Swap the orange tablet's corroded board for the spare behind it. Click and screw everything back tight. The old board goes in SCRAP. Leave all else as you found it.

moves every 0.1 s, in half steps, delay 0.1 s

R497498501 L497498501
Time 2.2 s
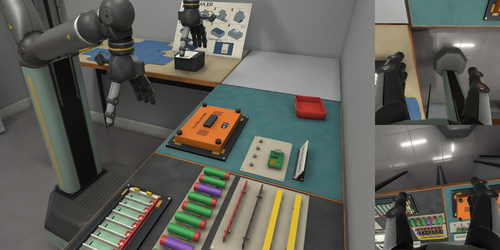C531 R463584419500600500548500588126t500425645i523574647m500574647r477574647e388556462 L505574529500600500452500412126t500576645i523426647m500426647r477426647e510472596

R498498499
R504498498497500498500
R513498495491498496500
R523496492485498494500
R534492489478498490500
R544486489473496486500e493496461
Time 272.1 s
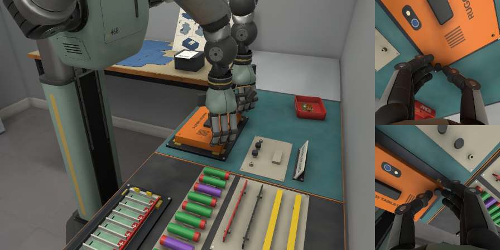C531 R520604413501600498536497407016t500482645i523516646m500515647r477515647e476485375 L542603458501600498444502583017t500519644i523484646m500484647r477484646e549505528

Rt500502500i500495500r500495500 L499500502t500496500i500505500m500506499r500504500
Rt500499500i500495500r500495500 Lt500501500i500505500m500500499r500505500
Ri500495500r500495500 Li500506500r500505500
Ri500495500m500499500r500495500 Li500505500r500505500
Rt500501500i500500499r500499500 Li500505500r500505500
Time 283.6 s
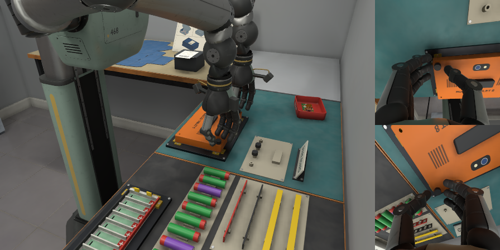C531 R520604413502600502571497570025t500478645i523520646m500521647r477520647e472504362 L542603458502600503447503415026t500523645i523479647m500479647r477480647e543491519

R499498502500448500500t500505500m500495500e504488508 L499500502500448500500
R499502502498448499500t500505500i500496500m500495500r500495500 L498502503500448500500t500495500i500506500m500506500r500505500
R499504502498452499500t500505500i500496500m500495500r500495500 L497502501498452499500t500495500i500506500m500506500r500505500
R497504501500472500500t500505500i500496500m500495500r500495500 L497502501498472499500t500495500i500506500m500501500r500505500
R498500499500490500500t500501500i500496500m500500499r500495500 L497502501500492500500t500495500i500506499r500505500
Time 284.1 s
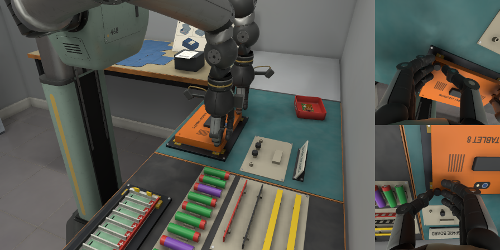C531 R521605413501600502530497595014t500483645i523516646m500515647r477514647e473501363 L542603458500600503492503400014t500517645i523487647m500485647r477486647e545494521

Ri500496501r500495500 Lt500501500i500506499r500505500
Ri500496500m500500499r500495500 Lt500501500i500505500m500501499r500505500
Ri500495500r500495500 Lr500505500
Ri500494500m500499500r500496500 Lt500496499i500500499m500504499r500501500
Ri500495500 Lt500491497i500502498m500506498r500502498
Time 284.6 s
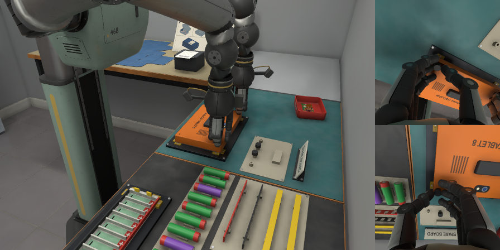C531 R521605413501600502526497597014t500484645i523510647m500516647r477507647e473501363 L542604458500600503496503400014t500516645i523495647m500485647r477493647e545495521

R497498501500502500500t500504498i500499499r500499499 Lt500486494i500505497m500509497r500504497
R497498501500510500500t500510496i500498498m500495498r500496498 L500498500500508500500t500486494m500510497r500505497
R499498502500540500500t500514494i500496497m500492497r500494497 L499498502500540500500i500504498m500511496
R498498503500572500500t500514494m500491497r500494497 L498498503500572500500i500502499
R498498503503586499500t500512495i500497499e501514496 L499498504500586500500m500512496e490478490
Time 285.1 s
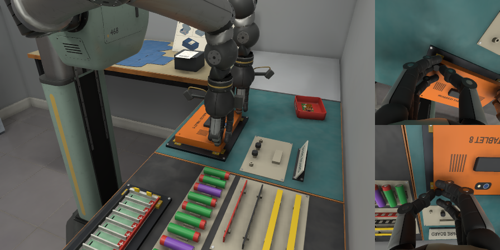C531 R520605413501600502539498592011t500487644i523504645m500516647r477502645e473502363 L541604458500600503483503402010t500512644i523499644m500484647r477498644e545494520

R501498503503590499500m500490496 L501500503500590500500
R501498503500592500500 L501500503500592500500t500490496m500513495
R502498504500592500500m500489496e506514502 L501502503500590500500t500495498i500498501m500510496r500499501
R503498502500592500500 L501502503500592500500t500499500i500496502m500506498r500496502e502502504
R503498502501584498500 L499506504500584500500t500501501
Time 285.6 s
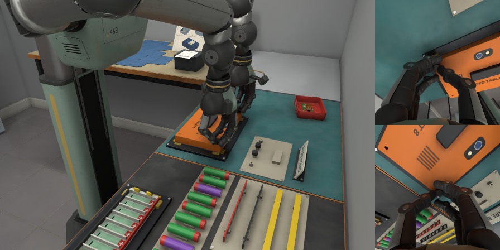C531 R520605413503600501595497531011t500488644i523501644m500517646r477498643e473506362 L541603458503600502415503448003t500508642i523500643m500487646r477498644e542488518

R503498502501554498500 L498506503499554502500m500502500
hold
hold
hold
R499498502500500500500 L499500502500500500500
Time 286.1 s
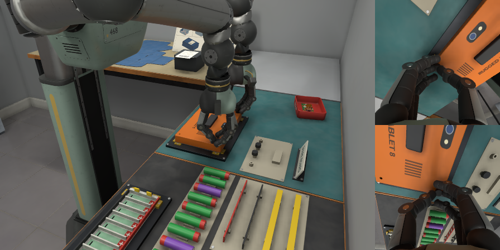C531 R520605413503600500600497491011t500488644i523501644m500516646r477498643e473508361 L542603458503600500401503486001t500507642i523497645m500489646r477495645e542488519

hold
Ri500499499m500488496 L499500502
hold
R499498502500500500500i500499500 L499498502500500500500
Lt500499500i500501500m500502500r500501500
Lt500497499i500502500m500503499r500502500
Lm500503499
Rt500507497m500491497 L497500501
R503498499t500502499m500497499 L498504503500498500500t500501500i500496500m500499500r500496500
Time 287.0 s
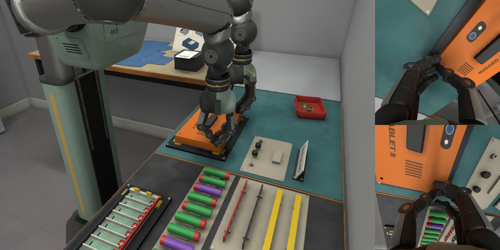C531 R520605413503600500600497491011t500489644i523500644m500517647r477498643e473508361 L542602458503600500401503487000t500508643i523498645m500490646r477497645e542488519

R504498498498498499500t500499500i500501500m500501500e504486508 L498508503t500509501i500487501m500493500r500488501
R503498499r500501500e505478511 Lt500514502i500482501m500490501r500484501
R502498501500496500500t500500499i500502500r500502500e503484507 L498506503500494500500t500516503m500489502r500487501
R502496501500478500500t500500499i500502500m500502500e501490503 L498502503500476500500t500515503
R500492500500458500500t500498499i500504500m500504500r500504500 L499496502500458500500t500508501
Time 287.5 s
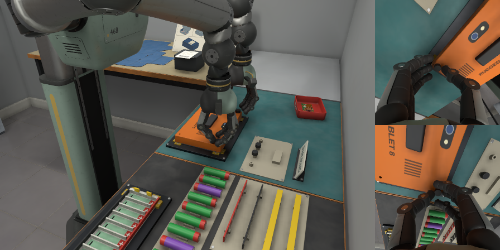C531 R520605413503600500600497495015t500485644i523502644m500518647r477499643e473505363 L542604458503600500402503482021t500519644i523482646m500481646r477482646e543488519

R497494501498450499500t500494500i500511502m500507500r500512502 L497496501500452500500t500502500m500499500
R497498501498450499500t500491500i500516502m500507500r500518503 L497496501500450500500t500499500
R499498502500450500500t500494501i500514502m500504500r500516503 L499498502500450500500
R499498502500450500500t500498501m500501500e501488506 L499498502500450500500
R497500501500450500500m500498500r500505501 L497498501501450498500t500499500
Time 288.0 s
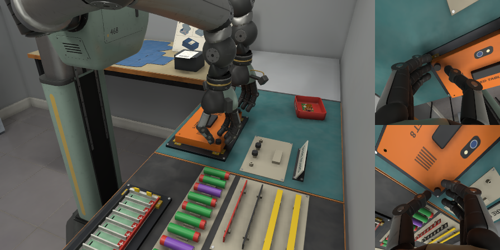C531 R521604413503600501591497541030t500478644i523517646m500525647r477516646e473503363 L542603458502600501420502439026t500523645i523480646m500479647r477480646e544491520

R497498501500450500500i500502501m500497500 L497498501501452498500
R499498502500450500500m500497500r500502500 L498498499500452500500
R500498500498452499500t500502500i500499500r500498500 L500500500500450500500t500498500i500501500m500502500r500502500
R500498500498452499500t500505500i500495500m500496500r500495500 L499500502500450500500t500495500i500504500m500505500r500505500
R497500501500450500500t500505500m500495500 L499500502500450500500e503508499
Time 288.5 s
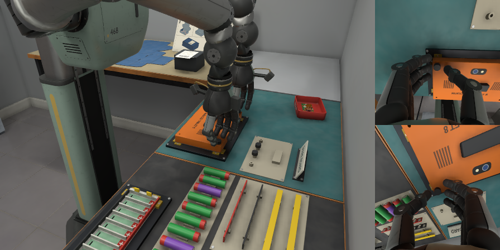C531 R521604413502600502562497578025t500479645i523519647m500522647r477519647e473500363 L542603458501600503457503410024t500522645i523480646m500480647r477481646e545495521

R497502501500450500500t500505500i500495500m500495500r500495500 L499502502500450500500t500495500i500504500m500505500r500505500
R497504501498456499500t500505500i500495500m500495500r500495500 L497502501500456500500t500495500i500504500m500505500r500505500
R499502502498474499500t500505500i500495500m500495500r500495500 L497502501500474500500t500495500i500504500m500502500r500505500
R499500502500492500500t500505500i500495500m500495500r500495500 Lt500495500i500504500m500499500r500505500
Rt500500499i500495500m500500499r500495500 Lt500501500i500504500r500505500
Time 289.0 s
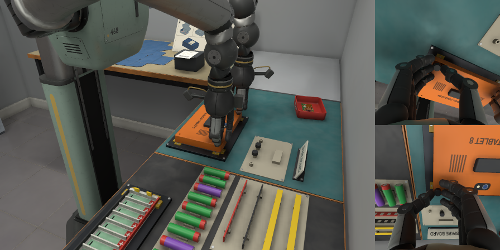C531 R521605413501600502531497595013t500485645i523512647m500515647r477511647e473499364 L542604458500600503492503400013t500515645i523486646m500485647r477488647e546497521

Rt500500499i500495500m500500499r500495500 L499500502t500501500i500504501r500505500
Ri500495500r500495500 Li500504501r500505500
Rt500505498i500499499m500496499r500499499 Li500505500r500504500
Rt500511496i500497498m500494498r500498498 Lt500499500m500501500r500501500
R499498502500502500500t500516494i500495497m500491497r500496497 L499500502500502500500t500494498i500503499m500504499r500502499
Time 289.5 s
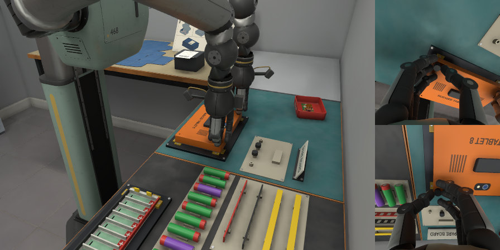C531 R520605413501600503531497595012t500486645i523506646m500516647r477505646e473499364 L542604458500600503491503400014t500516645i523492647m500483647r477495647e546497521

R499498502500514500500t500515494m500491497 L499500502500514500500t500488495i500504497m500507497r500504497
R498498503500554500500m500490497 L499498502500556500500t500485494i500505497m500509497r500506497
R499498504500594500500r500498499 L499498502500594500500t500487494
R499498504503614499500t500512495m500488497 L498498503500612500500i500503499m500510497e490474490
R499498504503618499500m500488496 L497498505500618500500r500502500
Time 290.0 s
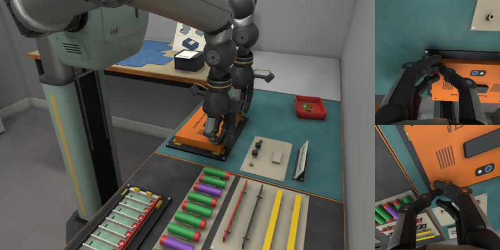C531 R520605413502600502572498569010t500489644i523501644m500517647r477501644e473502363 L542604457501600502445503417010t500511644i523498644m500484647r477500644e545495520

R502498504500620500500e506518499 L498498506500620500500m500511496
R503498502500608500500 L500500507500606500500t500492497
R503498502500566500500 L500502507500564500500t500496499i500498501m500506498r500498501
Lt500499501m500503500
Rm500488496 Lt500498500m500502500
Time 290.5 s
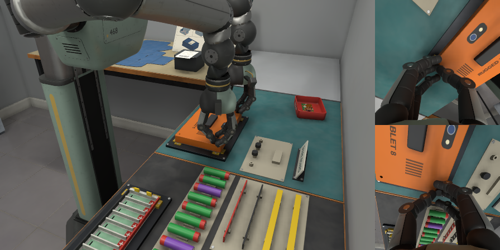C531 R520605413502600500600498492010t500488644i523501644m500516647r477501643e473507362 L541603457503600500401503486001t500507642i523498644m500488645r477501644e543489519

Lt500497499m500503499
R499498502500500500500 L499500502500500500500t500496499r500501500
Lt500495498i500501500r500501499
Ri500499500 Lm500504499
Lt500494497i500502499r500501499
R499498502 L499498502t500493497m500504499r500501500
Lt500492496i500502499m500505498
hold
Rm500486495r500499500 Lr500501499
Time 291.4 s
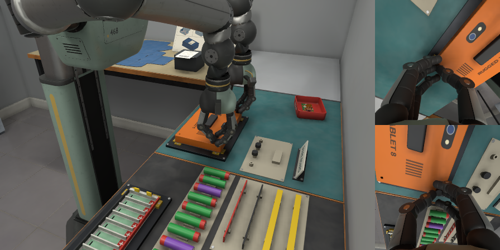C531 R520605413502600500600498492010t500489644i523501644m500517647r477501643e473507362 L541603457503600500401503486000t500506642i523500643m500489645r477502644e542488519

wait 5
R502498501t500506498m500493498 L499504504t500495497i500498501m500503499r500498501
R503498499t500499500m500499500 L501508506t500503500i500491502m500498500r500490503
R503500499i500501500m500501500r500501500 L501508506502500501500t500512502i500483503m500493501r500481503
R503500499498498499500m500501500 L498506506502496501500t500515503i500482503m500490502r500480503
R502496501498480499500t500500499i500502500m500502500r500502500 L497504505502480501500t500517503
